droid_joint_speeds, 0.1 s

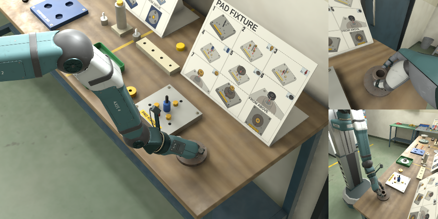R joints 19 83 81 -34 49, 677 -180 31, 48 31 -82, 55 -83 0, 22, tips 14 21 124, 16 71 125, 7 45 63. Torso joints 937. Camera 112 -961 1320, 34 56 -75, 85 -52 -1

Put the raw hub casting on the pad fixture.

[0.00, 0.00, 0.00, 0.00, 0.00, 0.92, -0.003, -0.061, 0.030, -0.013, 0.060, 0.030, 0.000, 0.000, 0.000, 0.000]
